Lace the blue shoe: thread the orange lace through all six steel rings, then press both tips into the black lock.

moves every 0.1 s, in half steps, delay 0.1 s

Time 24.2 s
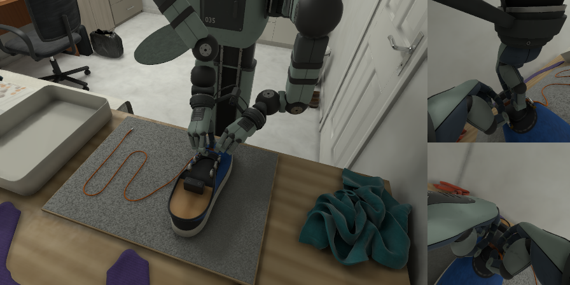C545 R501620361525591467466477409007t515526590i515553592m506537562r492534555e460529421 L505618358445575464533559574000t514468591i516457592m505464557r492466551e553541386

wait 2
R501496504 L499498504
R502496507
R500496506 Lt501497499m500499499r500499499
hold
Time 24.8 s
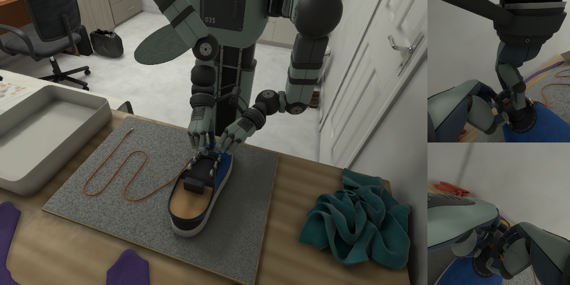C545 R501620361525591467466477409007t515526590i515553592m506537562r492534555e461528421 L505618358445575464533559574000t514468591i516457592m505464557r492466551e553541386

hold
hold
Rt500499500i500499500
Rt500503500i501496500
Rt500504500i501495500
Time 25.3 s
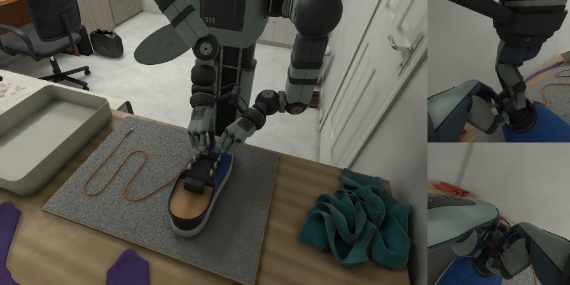C545 R501619361525591467466477409007t515526590i515553592m506537562r492534555e461528421 L505618358445575464533559574000t514468591i516457592m505463557r492465550e553541386

Ri501495500
Rt499503500i500495500
Ri500495500
Rt500502500i501495499
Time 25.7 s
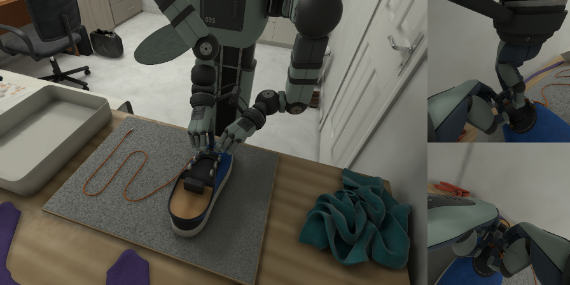C545 R501619361525591467466477409001t515529590i516548592m506537562r492534555e461528421 L505618358445575464533559574000t514468591i516457592m505463557r492465550e553541386

Rt500503500
Rt500499500i500499500
Rt501502498i500498498m500500499r500500499
Rm500500497r500500498
